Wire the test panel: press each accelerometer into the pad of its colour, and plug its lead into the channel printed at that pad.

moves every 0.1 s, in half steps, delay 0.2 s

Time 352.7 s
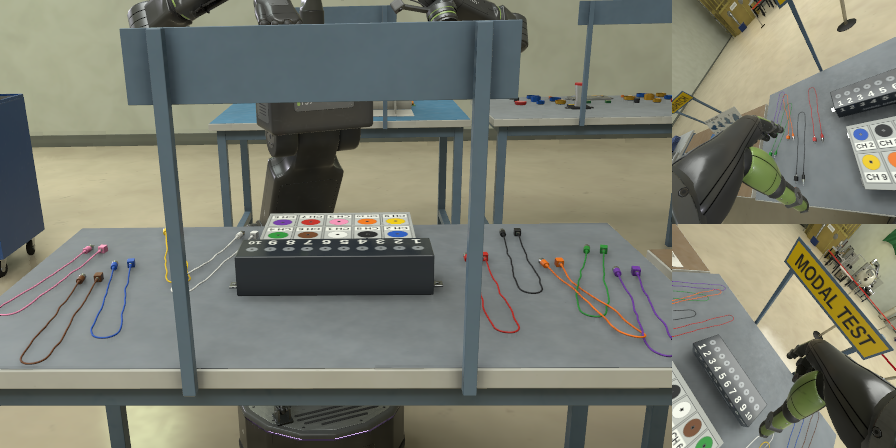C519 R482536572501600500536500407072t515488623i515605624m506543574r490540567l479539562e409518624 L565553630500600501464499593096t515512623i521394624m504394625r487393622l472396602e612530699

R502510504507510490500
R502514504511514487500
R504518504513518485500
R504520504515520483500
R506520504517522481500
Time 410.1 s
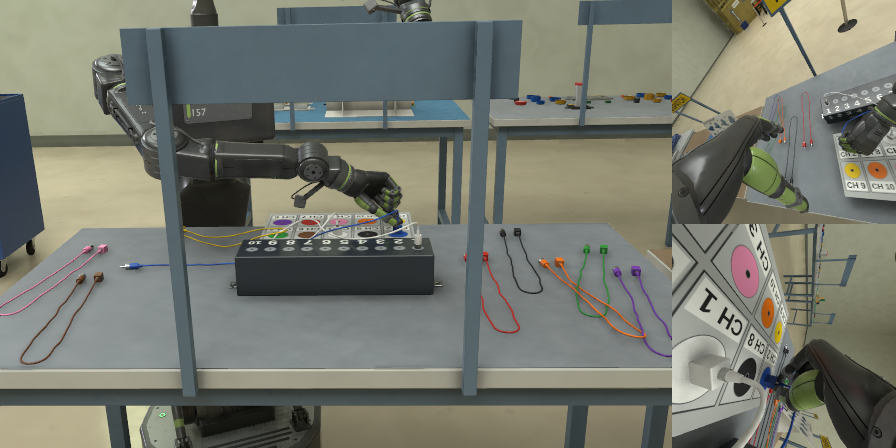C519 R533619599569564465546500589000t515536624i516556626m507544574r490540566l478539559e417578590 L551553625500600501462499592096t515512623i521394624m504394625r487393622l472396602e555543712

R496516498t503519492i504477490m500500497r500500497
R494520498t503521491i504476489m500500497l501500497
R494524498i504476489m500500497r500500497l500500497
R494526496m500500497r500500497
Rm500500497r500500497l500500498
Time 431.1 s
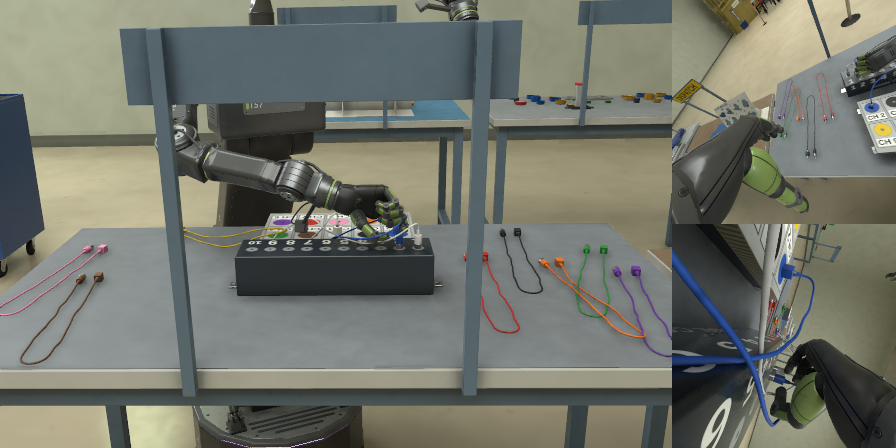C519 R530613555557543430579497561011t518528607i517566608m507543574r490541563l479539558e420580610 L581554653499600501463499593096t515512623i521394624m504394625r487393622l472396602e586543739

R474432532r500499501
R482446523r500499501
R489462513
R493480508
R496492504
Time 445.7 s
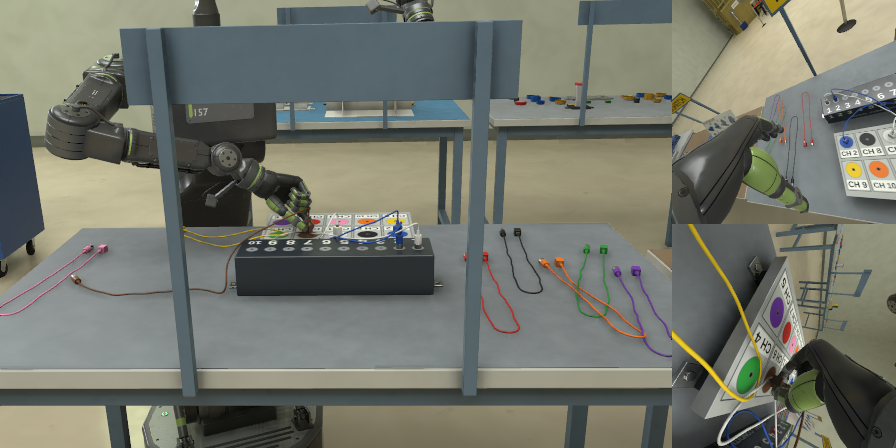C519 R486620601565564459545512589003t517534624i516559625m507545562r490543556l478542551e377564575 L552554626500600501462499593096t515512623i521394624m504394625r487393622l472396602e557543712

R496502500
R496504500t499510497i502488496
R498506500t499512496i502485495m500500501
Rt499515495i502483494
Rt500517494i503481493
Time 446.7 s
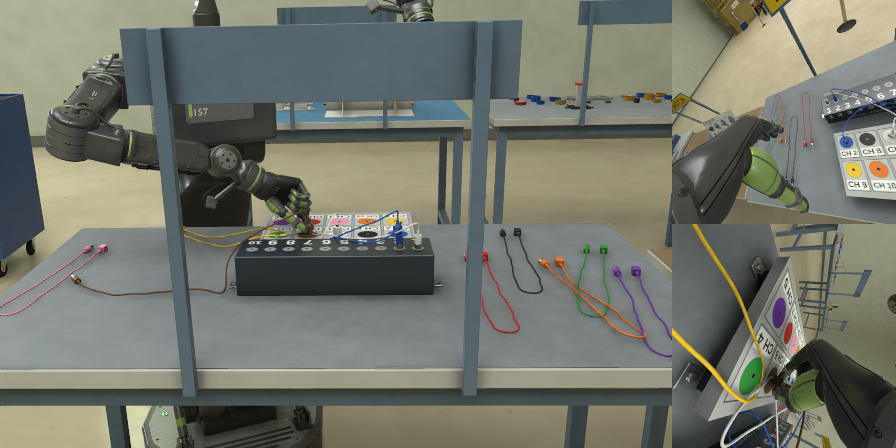C519 R486621601566563459545512589002t517535624i516559625m507545563r490543556l478542551e377564576 L552553626500600501462499593096t515512623i521394624m504394625r487393622l472396602e557543712

R498496500t500498500i500502500
Rt500496500i500504500
R498494502502500498500t499494500i499506500m500500502r500499502l500499501
R498488502508500495500t499494500i499506500m500501504r500497503l501498505
R496484500513500493500t499497500i500503500m500500505r500498506l500499503
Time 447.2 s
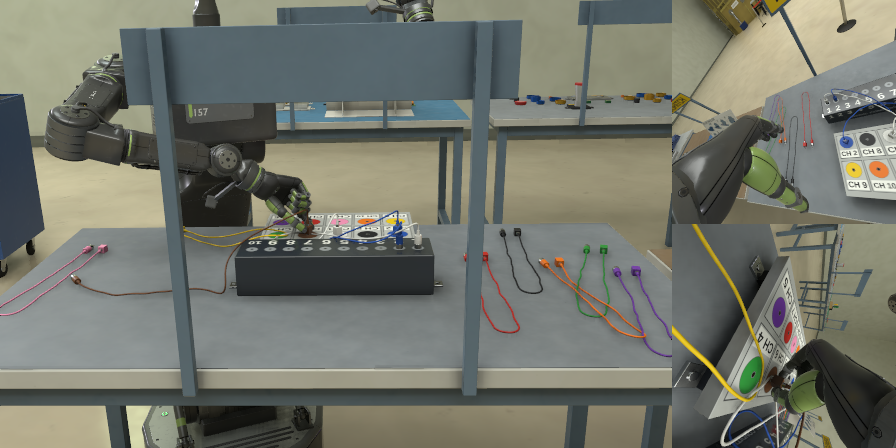C519 R486621601565564459545512589007t517532624i516562626m507545563r490543556l478542551e377564576 L552554625500600501462499593096t515512623i521394624m504394625r487393622l472396602e557543712

R496482500515500493500m500498508r500499504l501498506e498466494
R498484500510500495500i500499500m500498506
Rr500500502
Rm499500502r500500502l500500502
Rm499500502r500500502
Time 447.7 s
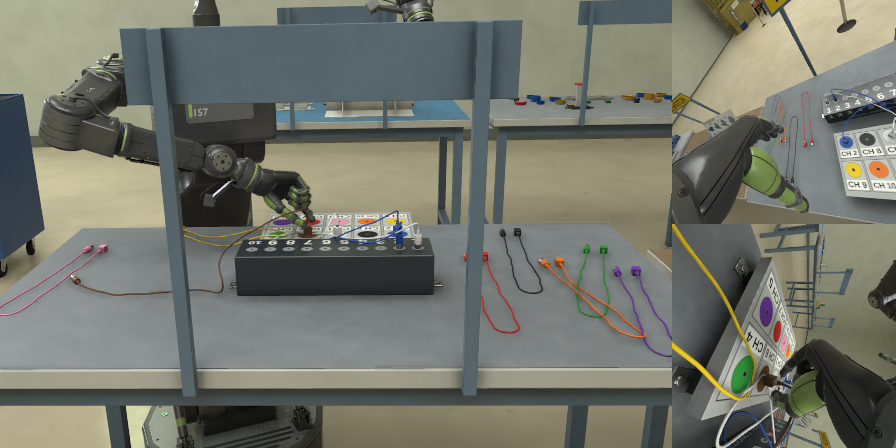C519 R486618600568564465545501589013t515527624i515567626m507543572r490540562l479539558e376559575 L552553626500600501462499593096t515512623i521394624m504394625r487393622l472396602e557543712

Rr500500502
Rr500500502
Rr500500502
hold
hold
R496500504t499504500i500494500
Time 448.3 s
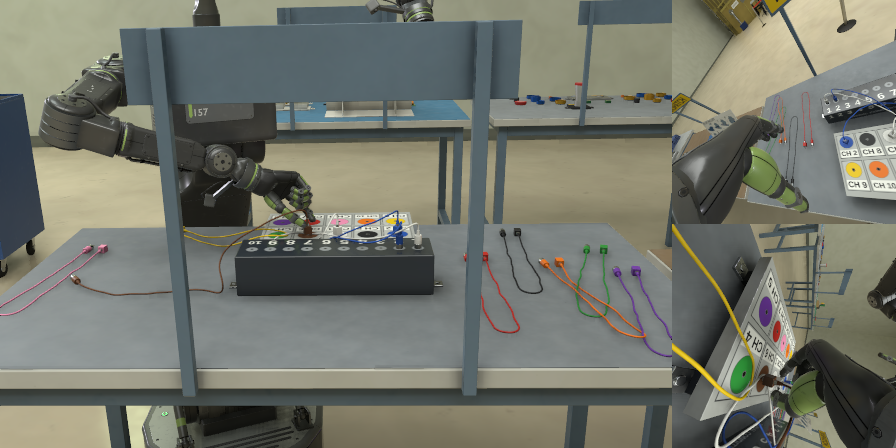C519 R486618600569564465545501589012t515527624i515566626m506543574r490540566l478539559e376559575 L552553626500600501462499593096t515512623i521394624m504394625r487393622l472396602e557543712

hold
R498500502t500504500i501493500
R498500500t500504500i501493500
R498502502t500504500i501494500
Rt500504500i500493499
R498502500t500504500i501493499
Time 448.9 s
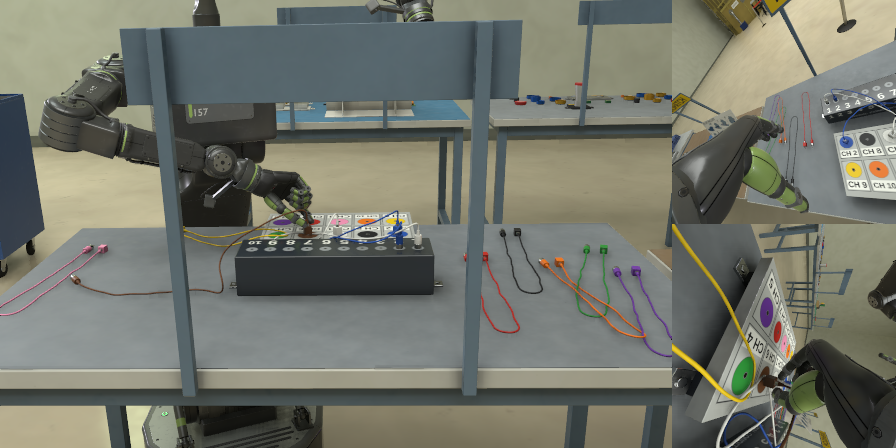C519 R486618601569564465545500589004t515532624i516559626m506543574r490540566l478539559e376560575 L552553626500600501462499593096t515512623i521394624m504394625r487393622l472396602e557543712

R496504500t501500500
R496508500t501507498i502491497m500500499r500500499
R496512498t502515495i503483493m501500497r500500497l501500497
R496516498t502523491i504477489
R494520496t503521491m500500497r500500497
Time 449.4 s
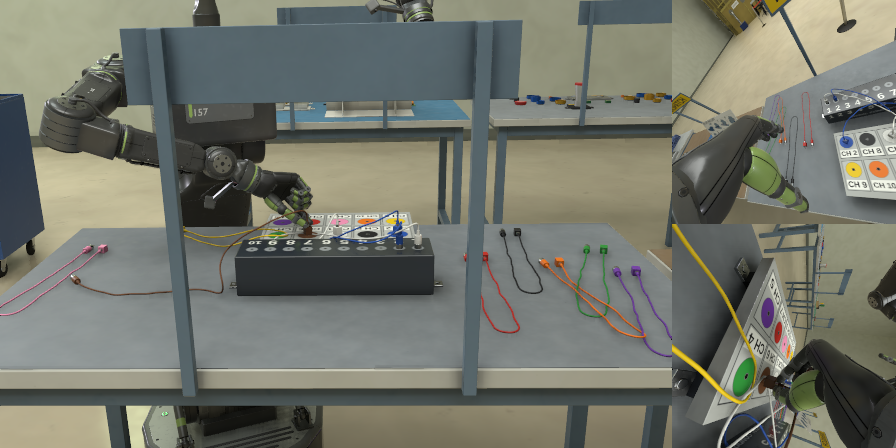C519 R486618601569563465545500589000t515535624i516554626m506543574r490540566l478539559e376560575 L552553626500600501462499593096t515512623i521394624m504394625r487393622l472396602e557543712

R494524496t504522491i504477489m500500497r500500497l501501498
R492526493t504521492m500500497l501501498
R492528493m500500497r500500497l500500498
Rm500500497l500500498
Ri504476489m500500497r500501497l500500498
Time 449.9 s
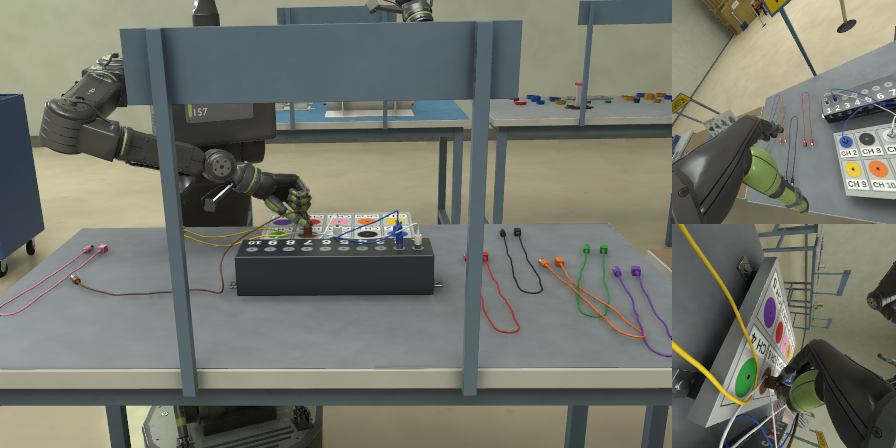C519 R486619601570562465545500589000t513537623i517553626m506543569r490540561l479540555e376561575 L551553626500600501462499593096t515512623i521394624m504394625r487393622l472396602e557543712

hold
Rm500500497l500501498
hold
R494530496m500501498r499501499
R494534496
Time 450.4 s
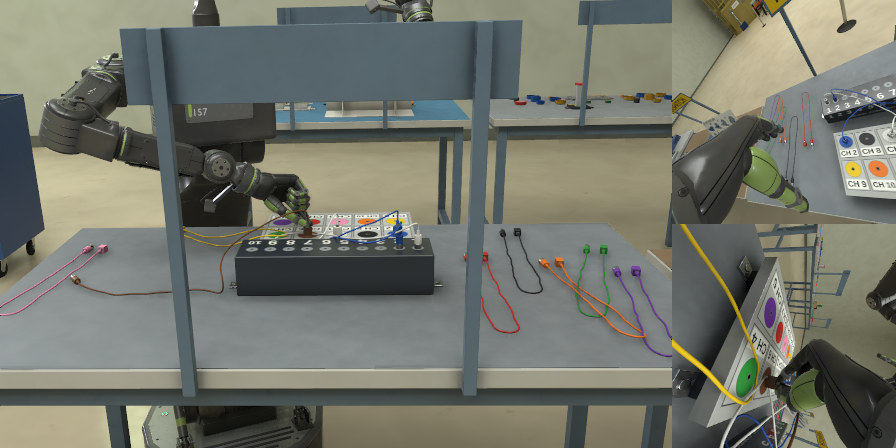C519 R486619601570562465545499589000t513537623i516554626m506543565r490541558l479540552e376561575 L551553626500600501462499593096t515512623i521394624m504394625r487393622l472396602e557543712

hold
R492534493502502506500r500501499l500501499
hold
hold
R492536493
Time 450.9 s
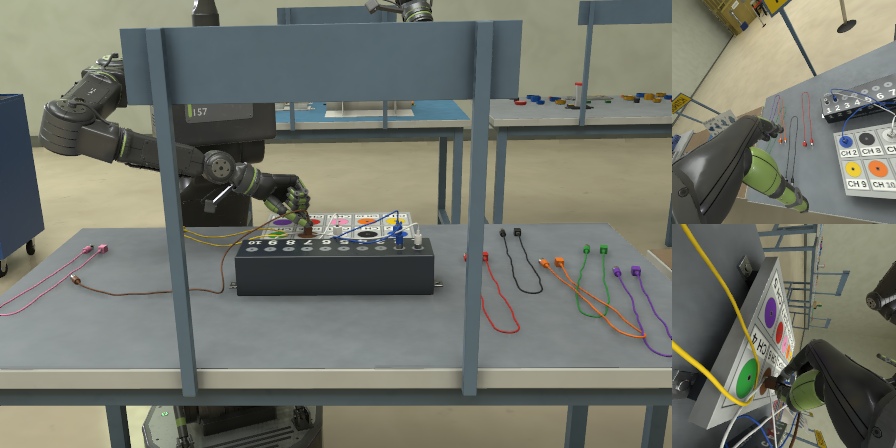C519 R486619601571561465545499589000t512537623i516553626m506544563r490542557l478541551e375562575 L551553626500600501462499593096t515512623i521394624m504394625r487393622l472396602e557543712

R490538493
hold
R492540493
hold
hold
R490518493t505519493i504479490l500500501
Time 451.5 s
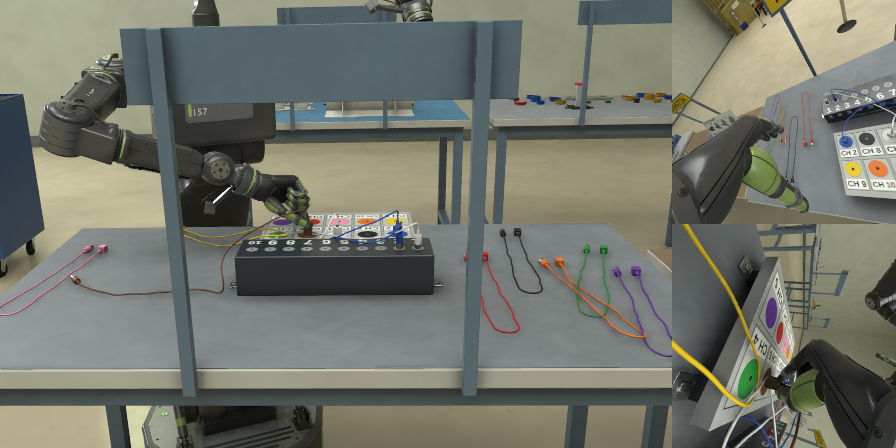C519 R486620601571561465545498589000t512537623i516553626m506544563r490542556l478542551e375562575 L551553626500600501462499593096t515512623i521394624m504394625r487393622l472396602e557543712

R490502493t504508497i502491496m500500502r500499504l501499503e504478496
R494500494t503495500i500505499m500499506r500498508l501498506e506480496
R492500497t502490501i499510499m500499510l501498507
R480490504t501489501i499510499r500499505
R469476514t500493501i499509500l500499503
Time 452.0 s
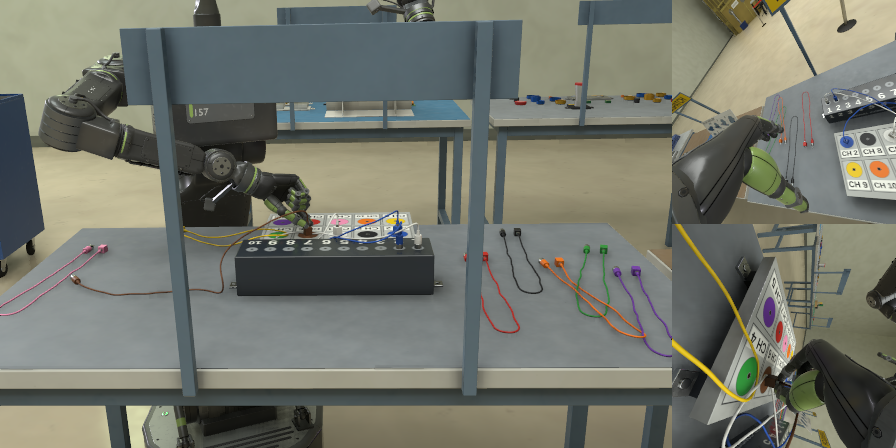C519 R486619600569563465545499589000t515537623i516557625m506544567r490541561l479540555e376560575 L552554625499600501462499593096t515512623i521394624m504394625r487393622l472396602e557543712

R456458521t499498500i499505500m500500502r500500502
R452446526i499500500
R454442525t500501500i500498500e456472503
R462442519
R475454514
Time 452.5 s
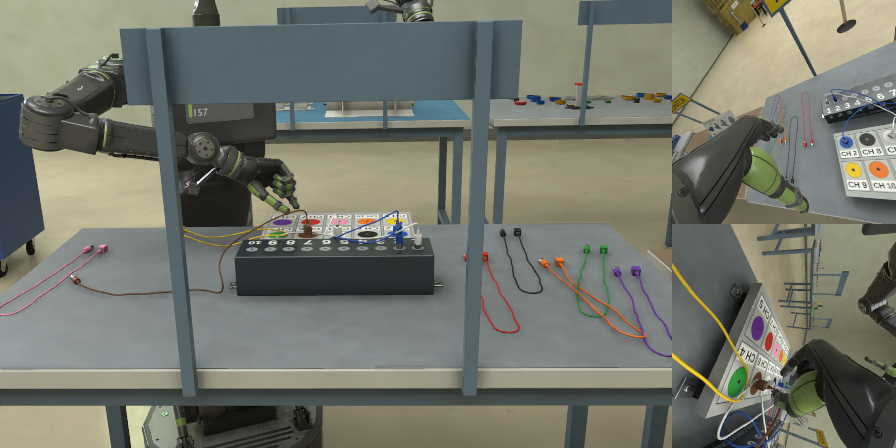C519 R477611604569564465545500589012t515528624i515567625m507543574r490540566l478539559e366559576 L552553625500600501462499593096t515512623i521394624m504394625r487393622l472396602e557543712

R483468509
R492482503
hold
hold
hold
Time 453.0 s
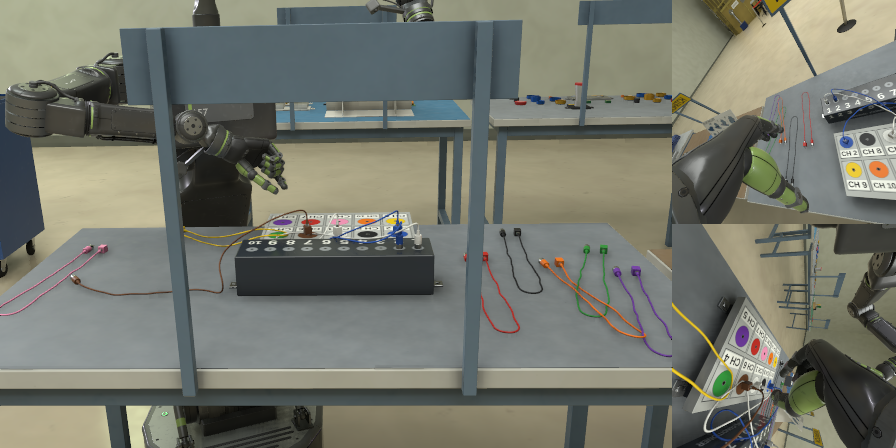C519 R471601607569564465545500589011t515529624i515565625m507543574r490540566l478539559e360553576 L552553626500600501462499593096t515512623i521394624m504394625r487393622l472396602e557543712

B500501500
B502508500
B504520500
B506533499
B508542499
B509547500
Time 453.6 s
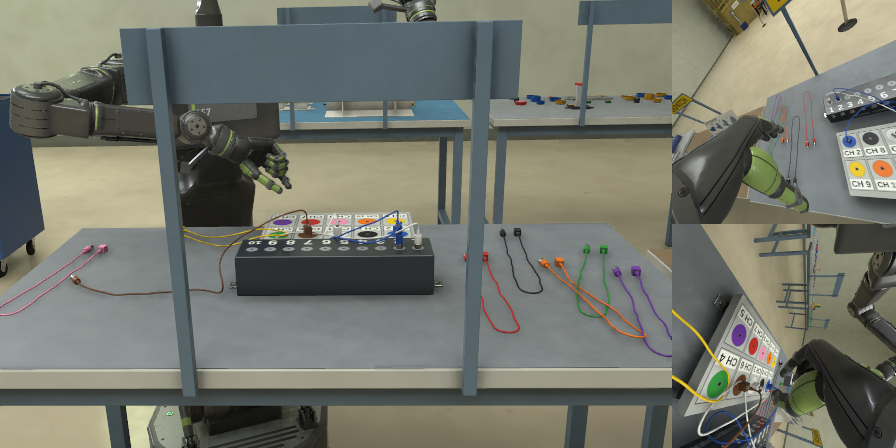C519 R475601607569563465545499589011t515529624i515565625m507543574r490540566l478539559e364553577 L555553626500600501462499593096t515512623i521394624m504394625r487393622l472396602e560543713

B509546500
B507538500
B505526500
B502511500
hold
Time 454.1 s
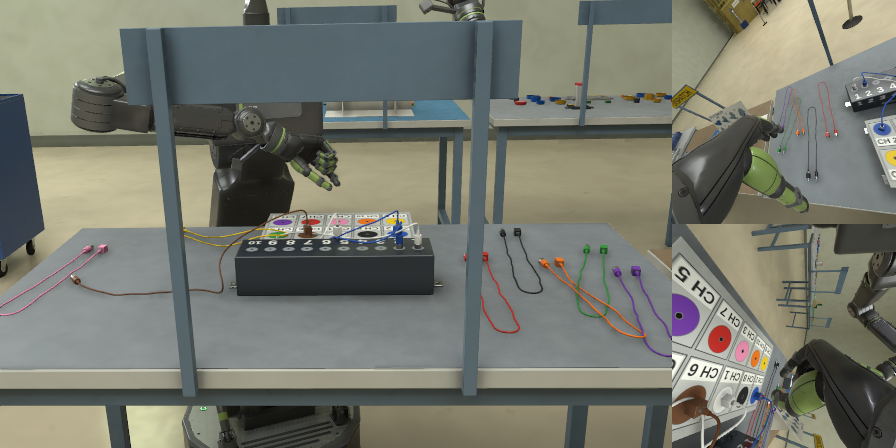C519 R501601613568564465545500589010t515529624i515565625m507543574r490540566l478539559e387553582 L582554631499600501462499593096t515512623i521394624m504394625r487393622l472396602e583543717

hold
hold
hold
hold
hold
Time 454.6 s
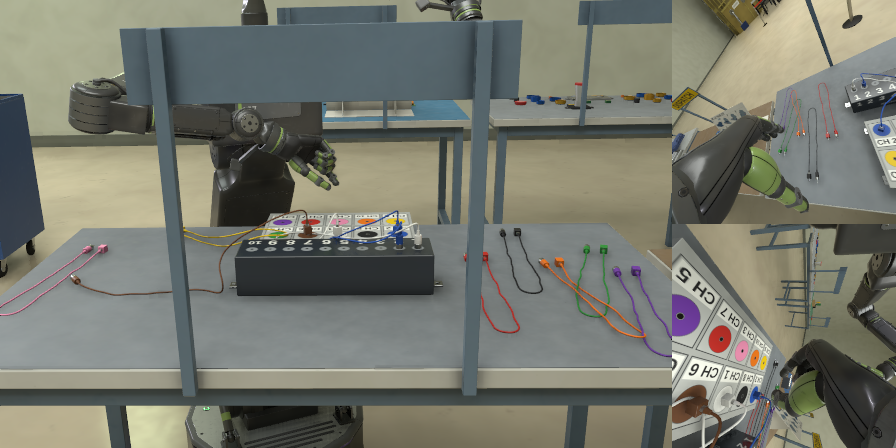C519 R499601612569563465546499589010t515529624i515565625m507543574r490540566l478539559e388553582 L579553631500600501463499593096t515512623i521394624m504394625r487393622l472396602e586543717

hold
R492498501
hold
hold
Rt500497501i500504501
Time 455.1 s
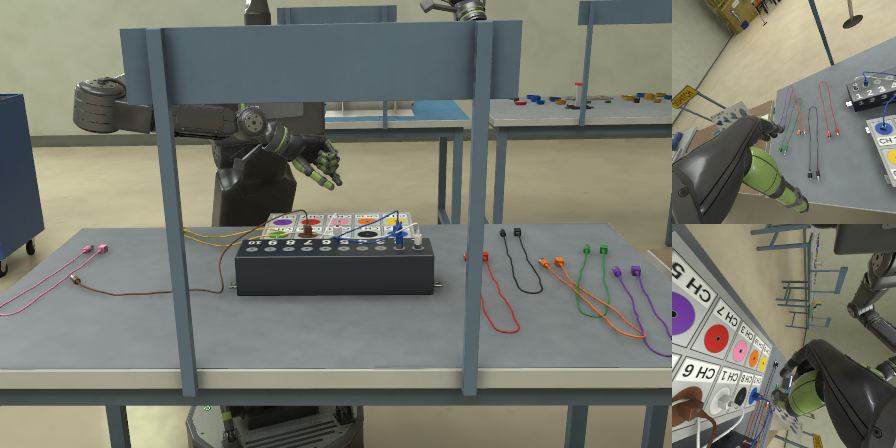C519 R500601613569564465545500589010t515529624i515565625m507543574r490540566l478539559e389553582 L581553631500600501463499593096t515512623i521394624m504394625r487393622l472396602e586543718

Rt500486502i499516502
Rt500472502i499530501
Rt500465499i500534498
Rt500472496i501524496
hold
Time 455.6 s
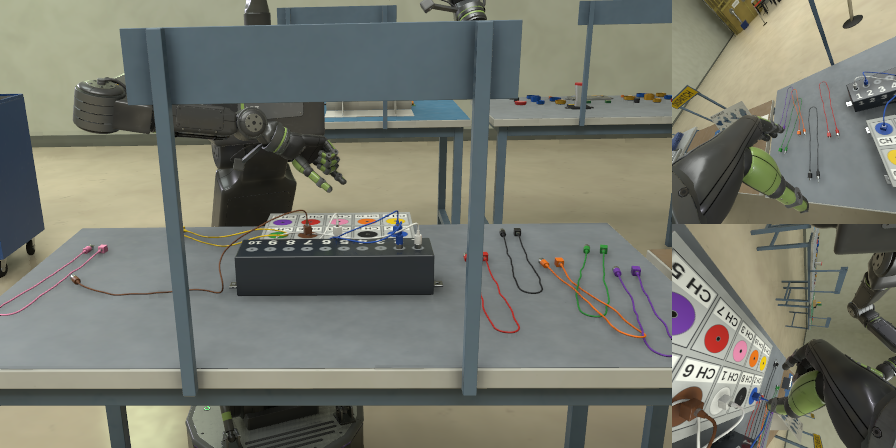C519 R501601613569564465545500589042t515509627i514588627m507543574r490540566l478539559e389553582 L581554631499600501463499593096t515512623i521394624m504394625r487393622l472396602e586543718

hold
L498498502
hold
R488498497502500502500t501515502i500483500
R467498487506502506500t501518499i500481497
R442496478509504513500t500516497i500484493
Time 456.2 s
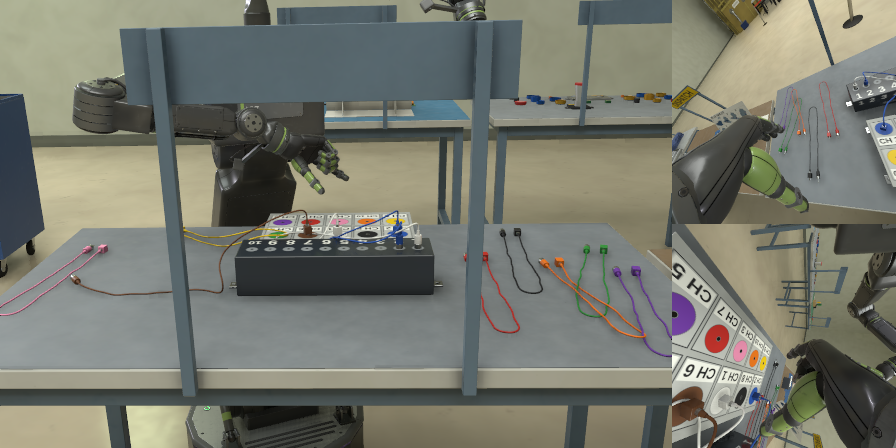C519 R501601613569564465546500589072t515488623i515605623m507543574r490540566l478539559e389553582 L581554631500600501463499593096t515512623i521394624m504394625r487393622l472396602e586543718

R422496468515506519500t500511490i501487484e432468523 Le500500502
R409496461516506521500t500511485i501489487e417494532 Le500500498
R403498459518506523500t501510486i501490491
R401498458520506524500t501512492i501491498
R401496458520506524500t501510497i501495500
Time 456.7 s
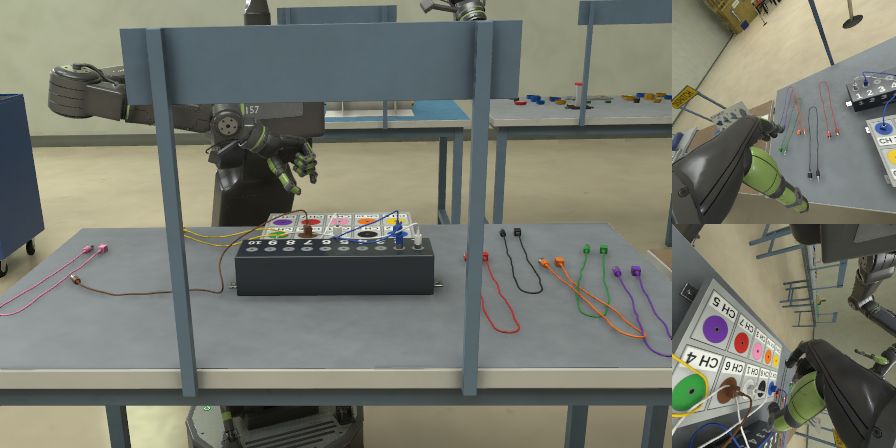C519 R484601606558575469550497587034t516511615i516578610m507543574r490540566l478539559e374546587 L581554631500600501463499593096t515512623i521394624m504394625r487393622l472396602e586543718

R401496458520506524500t500505499i500495500
R399498456520508526500i500497500
R399500456518508525500i500498500
R401500456518508525500t500502500
R401500454518508525500t501500500i500498500
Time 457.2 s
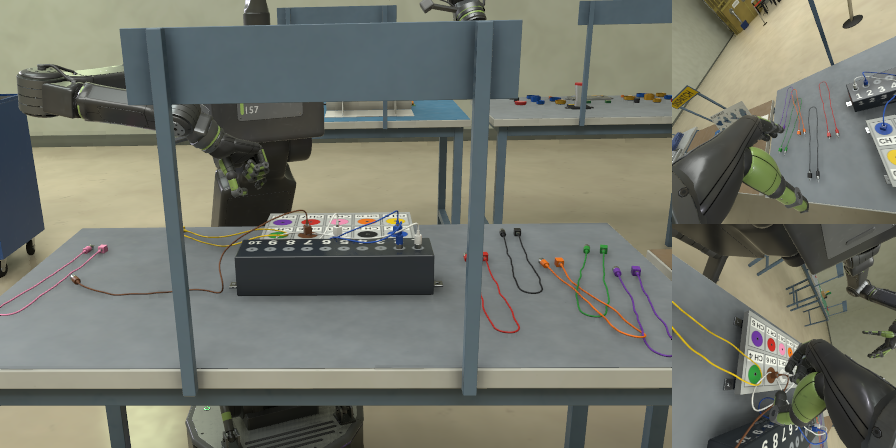C519 R457601595539590482556493583018t517523606i517568608m507543574r490540566l478539559e356547599 L581554631500600501463499593096t515512623i521394624m504394625r487393622l472396602e586543718

R401500454518508525500t501504499i501495498m500500498r500500499l500500499
R399500454518506525500t500502499i500498499m499500500r500500501l501500500
R399500454520506528500t500502500i500502500m500500501e495490508
R399500454520508528500r500500501l500500501
R401500454518508527500
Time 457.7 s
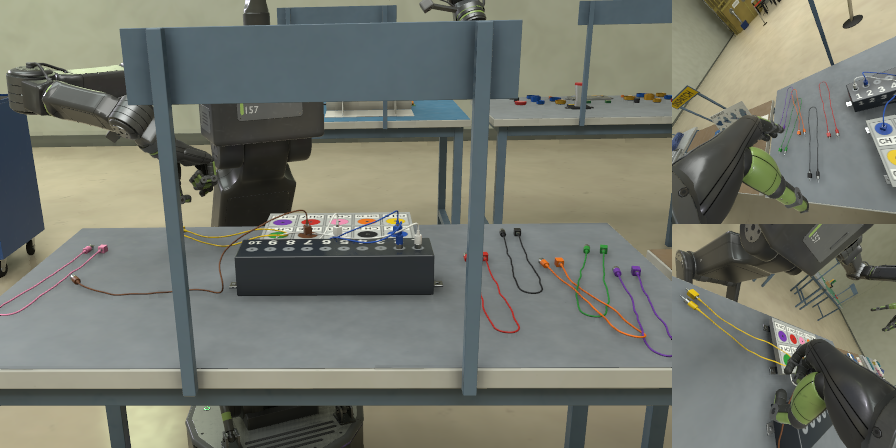C519 R430602583518598496563492577013t517526606i518564607m506543573r490540565l479539559e349547606 L581554631500600501463499593096t515512623i521394624m504394625r487393622l472396602e586543718

R401502454518508527500
R401504454518506527500e515494485
R403512455520506528500e524496476
R407528455520508530500e532502468
R417552462520508530500e541512461
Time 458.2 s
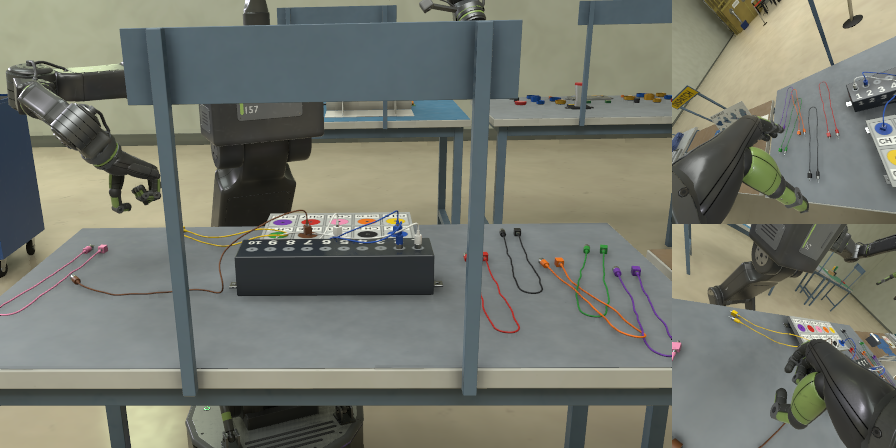C519 R405603573499599512569492572014t517526606i517568607m507543575r490540566l478539560e349546605 L581554631500600501463499593096t515512623i521394624m504394625r487393622l472396602e586543718

R434574469520508530500
R450586474518506527500
R461588481516506525500
R473576488513504519500
R486556495505502510500
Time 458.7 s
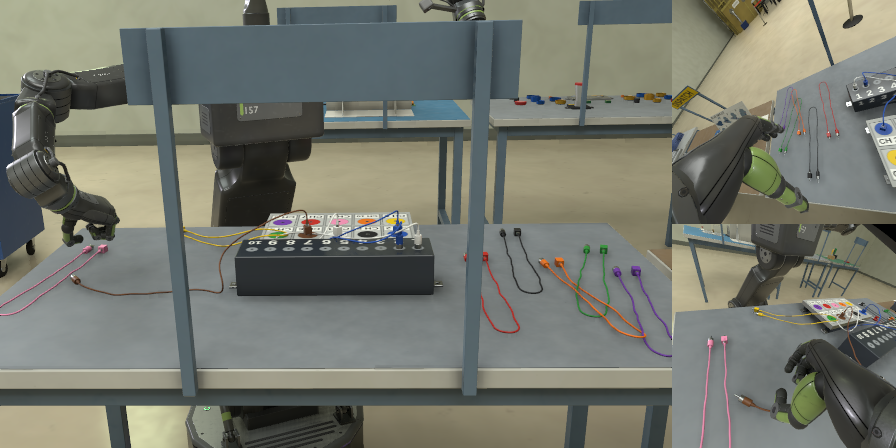C519 R382618563476591533576497565014t517526606i517568607m507543575r490540566l478539560e361551595 L581553631500600501463499593096t515512623i521394624m504394625r487393622l472396602e586544718

R494532500
R498512502
hold
R500498502500500502500
hold
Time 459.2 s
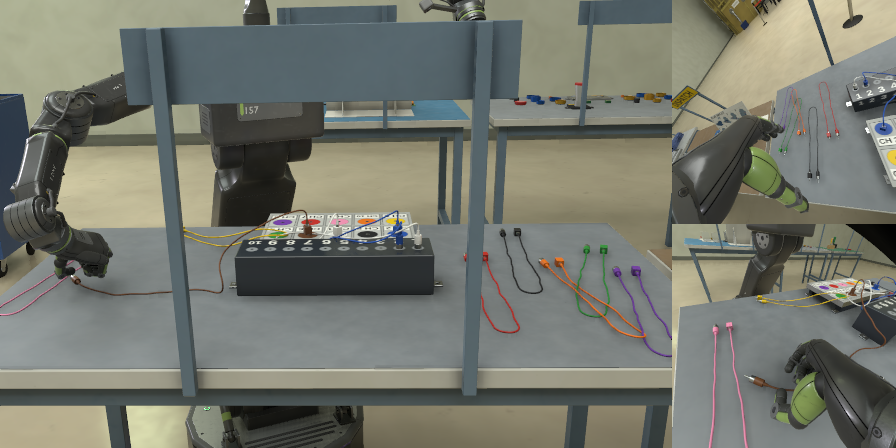C519 R378631561469587539578499563014t517526606i517568607m507543575r490540566l478539560e370559590 L581553631500600501463499593096t515512623i521394624m504394625r487393622l472396602e586544718

hold
hold
hold
R502498502
hold
hold
